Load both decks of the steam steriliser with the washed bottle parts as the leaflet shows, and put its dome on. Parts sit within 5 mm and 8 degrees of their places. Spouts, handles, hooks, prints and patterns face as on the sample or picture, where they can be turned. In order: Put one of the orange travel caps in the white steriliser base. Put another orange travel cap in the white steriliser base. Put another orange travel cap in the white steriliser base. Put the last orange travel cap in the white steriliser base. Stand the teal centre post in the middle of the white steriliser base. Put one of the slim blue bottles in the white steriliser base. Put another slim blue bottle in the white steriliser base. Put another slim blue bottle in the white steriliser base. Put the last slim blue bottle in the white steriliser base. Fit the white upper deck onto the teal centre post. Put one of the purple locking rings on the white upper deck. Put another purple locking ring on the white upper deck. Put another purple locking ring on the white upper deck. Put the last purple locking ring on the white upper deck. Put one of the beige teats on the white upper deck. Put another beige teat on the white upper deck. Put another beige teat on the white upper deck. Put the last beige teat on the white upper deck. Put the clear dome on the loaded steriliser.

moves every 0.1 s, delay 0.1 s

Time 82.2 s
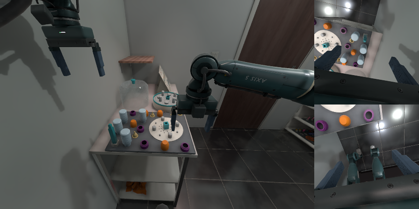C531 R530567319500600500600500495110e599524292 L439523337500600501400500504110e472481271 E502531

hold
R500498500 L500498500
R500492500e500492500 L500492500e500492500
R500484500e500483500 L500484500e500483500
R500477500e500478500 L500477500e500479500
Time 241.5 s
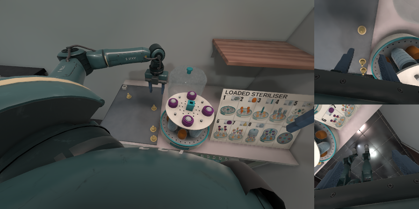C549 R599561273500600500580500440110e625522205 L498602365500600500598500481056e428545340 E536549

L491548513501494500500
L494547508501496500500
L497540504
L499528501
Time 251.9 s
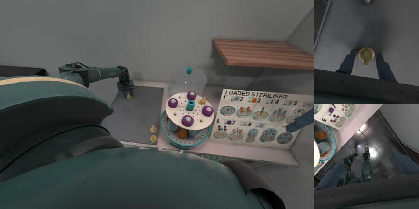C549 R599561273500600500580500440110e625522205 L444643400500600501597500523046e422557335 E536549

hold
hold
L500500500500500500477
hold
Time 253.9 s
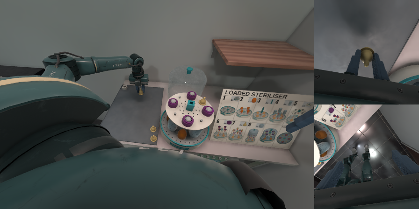C549 R599561273500600500580500440110e625522205 L475616382500600502600500491027e417548334 E536549

L539477478499514500500
L541476477500515500500
L539476477500515500500
L540476477500515500500
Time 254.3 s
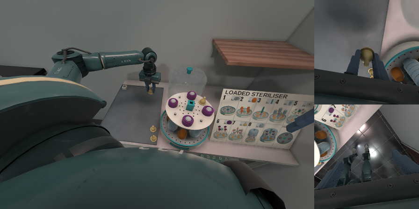C549 R599561273500600500580500440110e625522205 L492606372500600502595500469027e424546338 E536549

L541476477500515500500
L540477477499514500500
L539477477499513500500
L540477477500511500500e532492508
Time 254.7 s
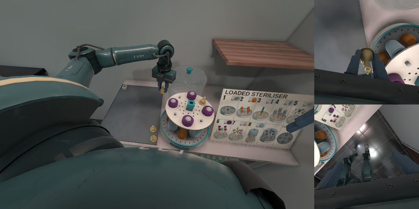C549 R599561273500600500580500440110e625522205 L510595362500600501586500449027e435545342 E536549

L540479478500507500500e535491507
L537485479500504500500
L529494483
L518504490
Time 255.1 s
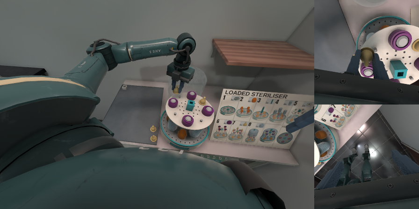C549 R599561273500600500580500440110e625522205 L527587352501600502580501441027e451542345 E536549

L508508496
L502506498
hold
L500500500
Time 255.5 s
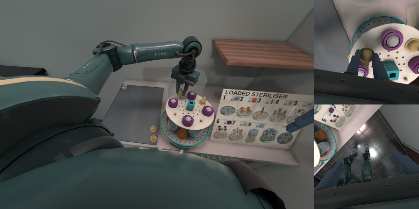C549 R599561273500600500580500440110e625522205 L530590350501600502581501441027e455543345 E536549

hold
L500504500
L500511501499500500500
L500516501
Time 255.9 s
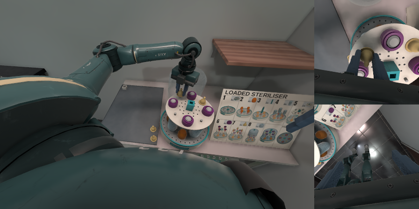C549 R599561273500600500580500440110e625522205 L530591351501600502581500441027e455544345 E536549

L500515500
L500511500
L500505500
hold
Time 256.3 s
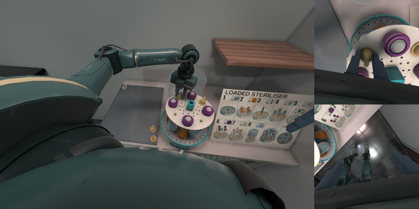C549 R599561273500600500580500440110e625522205 L530596351501600501581500441027e455546345 E536549

hold
L500500500500500500519
hold
hold
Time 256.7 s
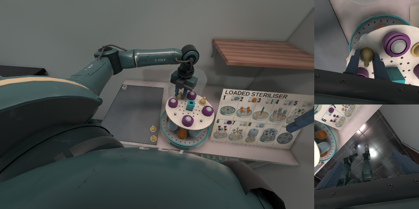C549 R599561273500600500580500440110e625522205 L530596351501600501581500441033e455546345 E536549

hold
hold
hold
L500495500
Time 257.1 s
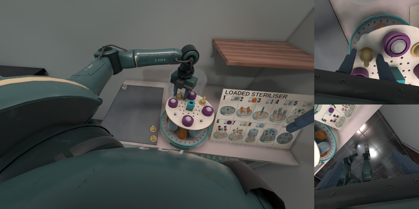C549 R599561273500600500580500440110e625522205 L530596351501600501581500441046e455546345 E536549

L500487500
L498477499
L494468497500501500500
L484470492501505499500
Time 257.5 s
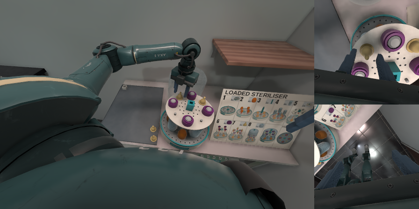C549 R599561273500600500580500440110e625522205 L529589350501600501580500441046e455544345 E536549

L470480484503510498500
L463492479504514496500
L463502479505517495500
L466511481504518495500
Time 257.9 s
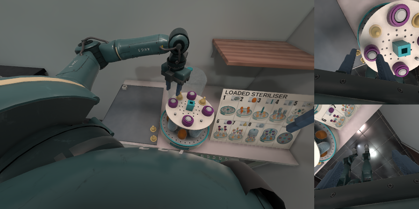C549 R599561273500600500580500440110e625522205 L517582343506600506570500428046e443541344 E536549

L470518482504518495500
L472523483504518494500
L474527484503518494500
L479531487502517494500
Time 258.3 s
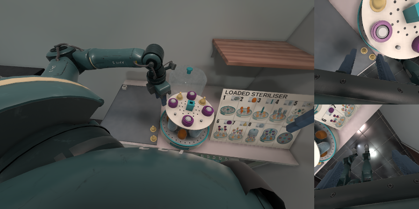C549 R599561273500600500580500440110e625522205 L503591336516598510547501412046e422543337 E536549

L484534489502517493500
L487538490502518493500
L490539492502518493500
L493543494501516493500
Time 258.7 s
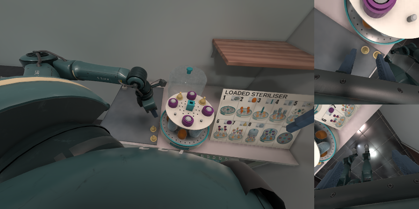C549 R599561273500600500580500440110e625522205 L497607331528596508522501402046e408544328 E536549

L496548496500512495500
L497545497500507497500
L499532499
L499518499e505504503
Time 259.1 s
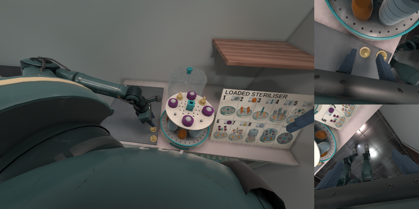C549 R599561273500600500580500440110e625522205 L495626329535594503506501400046e406547325 E536549

L500507500500500500500e503499503
hold
hold
L500499500
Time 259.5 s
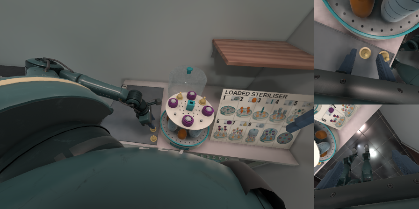C549 R599561273500600500580500440110e625522205 L495629330535594503506501400046e407548327 E536549

hold
L500501500
L500507499
L500515499
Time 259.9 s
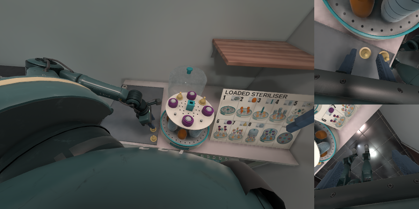C549 R599561273500600500580500440110e625522205 L495629330535594503506501400046e407548327 E536549

L501523499
L500529499
L500525500501500500500
L500516500
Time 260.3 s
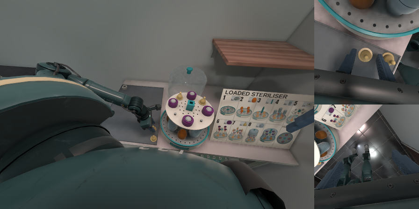C549 R599561273500600500580500440110e625522205 L495640329535594503506501400046e410552328 E536549

L500507500
hold
hold
L500500500500500500477
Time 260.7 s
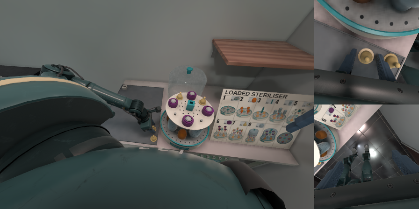C549 R599561273500600500580500440110e625522205 L495643329535594504506502400046e411554328 E536549

hold
hold
hold
hold
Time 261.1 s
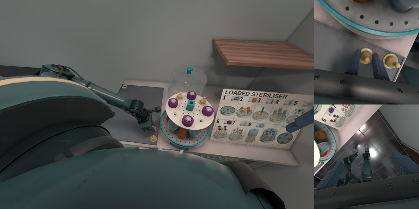C549 R599561273500600500580500440110e625522205 L495643329535594504506502400027e411554328 E536549

hold
L500499500
L500492500
L500483500
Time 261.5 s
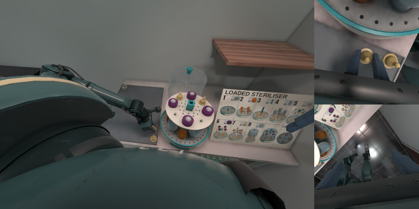C549 R599561273500600500580500440110e625522205 L495642329535594504506502400027e411554328 E536549

L500469500
L501457500
L502450500
L503448499
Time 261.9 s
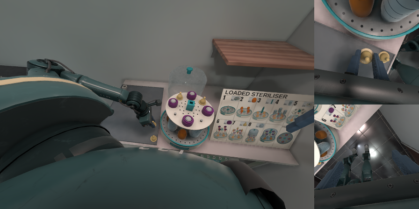C549 R599561273500600500580500440110e625522205 L495627329535594504506502400027e407549327 E536549

L505448499
L507449498
L511450497
L515451496
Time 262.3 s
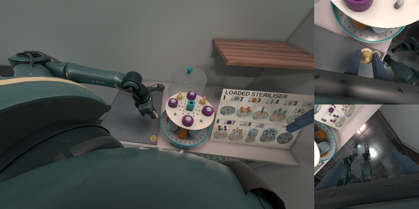C549 R599561273500600500580500440110e625522205 L498604328535594504506502400027e404543325 E536549

L522455495e521495518
L529460492
L537467490
L544475488
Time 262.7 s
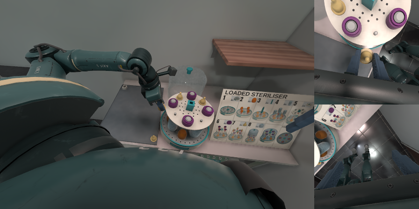C549 R599561273500600500580500440110e625522205 L508585325535594504506502400027e413541332 E536549

L548484487
L550491486
L550499486e558500515
L549506486e555501509
